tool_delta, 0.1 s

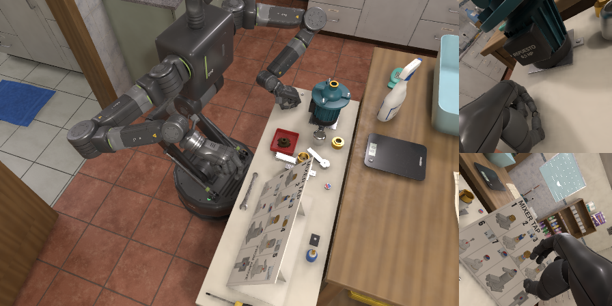R -39 904 543, 26 88 -39, 94 -32 -11, 35, tips 15 22 125, 24 72 126, 6 72 125, -10 40 66, -21 39 60. L 229 1181 1063, 5 100 1, -97 5 -24, 2, tips 18 -34 105, 18 -58 107, 6 -44 71, -10 -40 63, -21 -39 57. Base. Camera 1976, -3 82 57, 100 4 0

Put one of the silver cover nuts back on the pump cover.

R500500500500500500501t500500500i500500500m500499500r500500500l500500500 L500500496500500500499t500498499i500503499m500500497r500500498l500500498
